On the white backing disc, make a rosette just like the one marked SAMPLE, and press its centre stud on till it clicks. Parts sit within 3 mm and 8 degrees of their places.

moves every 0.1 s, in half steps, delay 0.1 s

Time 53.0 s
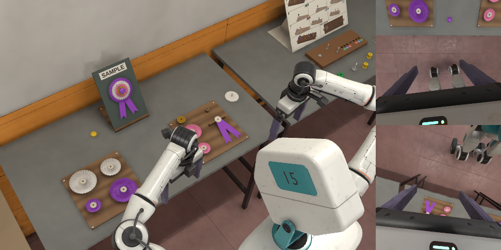C551 R599790480500600500428500430128e669738458 L510803426500600500572500570128e478750359

hold
B504500501
B514500505
B528500510
B541501515
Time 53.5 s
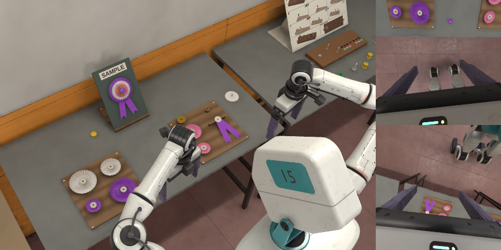C551 R595790482500600500429500430128e666738460 L506803428500600500571500570128e476750361

B550501519
B556501521
B559501522
R498500501 B558501521
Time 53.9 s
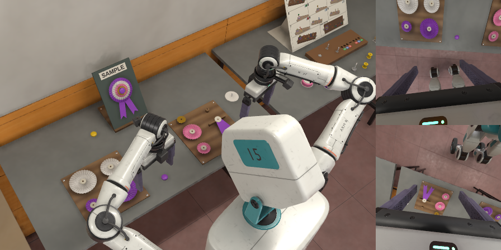C551 R570790499500600500433500426128e645738479 L485803439500600500567500574128e460750369

B554501520
B547501517
B537501514
R503500498 B524500509
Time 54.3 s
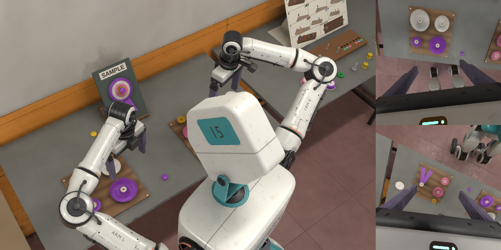C551 R545790513500600500438500422128e620738499 L463803449500600500562500578128e442750378

B510500504
hold
hold
hold
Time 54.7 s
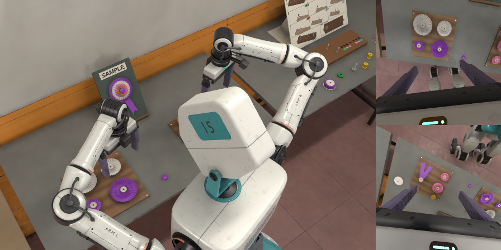C551 R540790515500600500439500421128e613738504 L460803450500600500561500579128e437750380

hold
hold
hold
hold
R501502502500502500500
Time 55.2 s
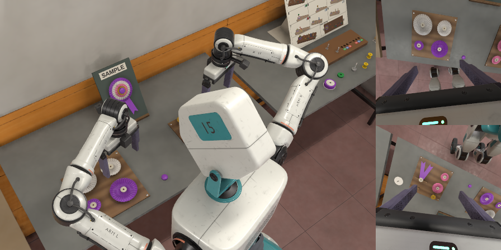C551 R540790515500600500439500421128e613738504 L460803450500600500561500579128e437750380

R500504504500508500500
R501506506500516500500
R502508508500522500500
R502512511501528502500
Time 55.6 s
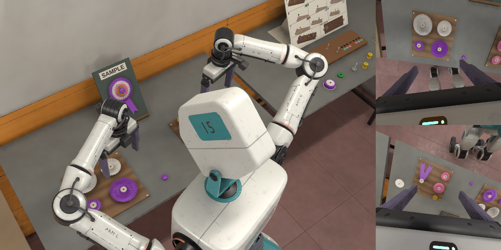C551 R541791517500600500432500427128e613739504 L459803450500600500561500579128e437750380

R504516514501534502500
R505518516498540501500
R506520518498544501500
R507524519500550500500
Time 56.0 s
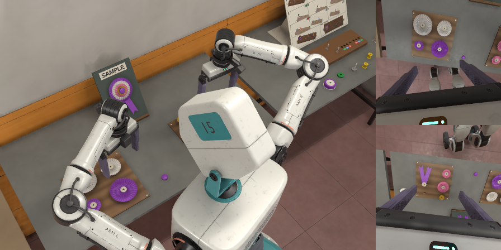C551 R541795520499600500414499449128e614740504 L460803450500600500561500579128e437750380

R507526519501556502500
R508528521501560502500
R509532523498564501500
R510534524498566501500e508520505
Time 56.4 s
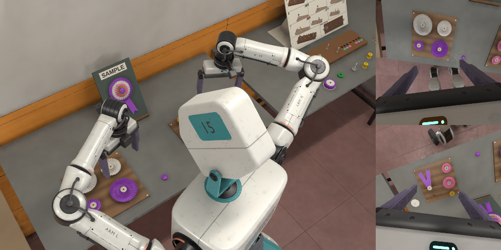C551 R543801524498600500400498491128e616742504 L460803450500600500561500579128e437750380

R511536523500570500500e510524506
R513538522500572500500
R512540521498574501500
R512540521498574501500
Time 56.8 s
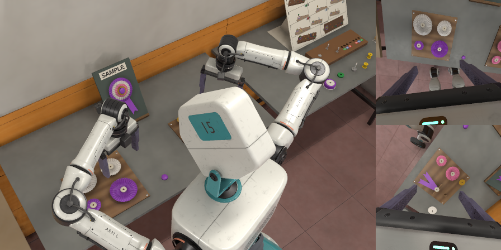C551 R546810529498600500411498545128e618747505 L460803450500600500561500579128e437750380

R512542521500576500500
R513544518500576500500
R514544515500574500500e508520502
R514544515500572500500e509526504
